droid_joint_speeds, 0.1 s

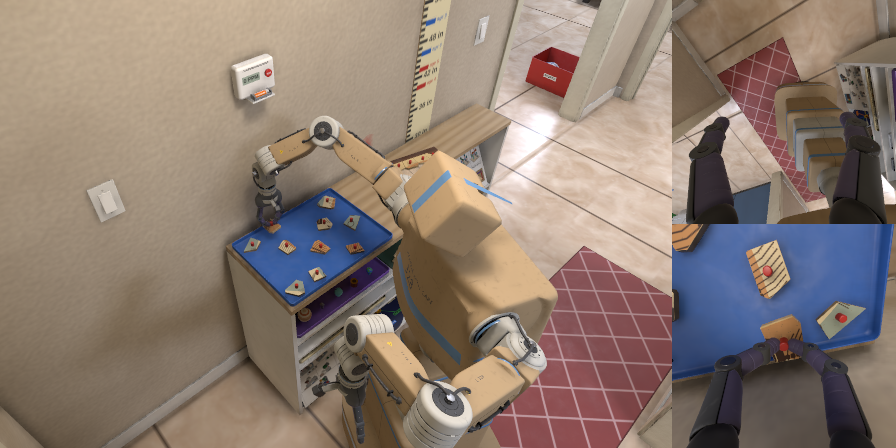R joints -46 127 9 75 -50 33 100, 382 -609 73, 0 0 -100, 99 13 0, 6, tips 0 -12 146, 0 11 146. L joints 119 25 -97 112 -83 22 -93, 368 163 182, 1 0 -100, 0 -100 0, 126, tips 0 75 146, 0 -74 147. Torso joints 417. Base. Camera 575 629 1286, -24 -67 -70, -95 32 1

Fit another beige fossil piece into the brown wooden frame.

[0.00, 0.00, 0.00, 0.00, 0.00, 0.00, 0.00, 1.00, 0.000, 0.000, 0.000, 0.000, 0.000, 0.000, 0.00, 0.00, 0.00, 0.00, 0.00, 0.00, 0.00, 0.00, 0.000, 0.000, 0.000, 0.000, 0.000, 0.000, 0.000, 0.000, 0.000, 0.00]
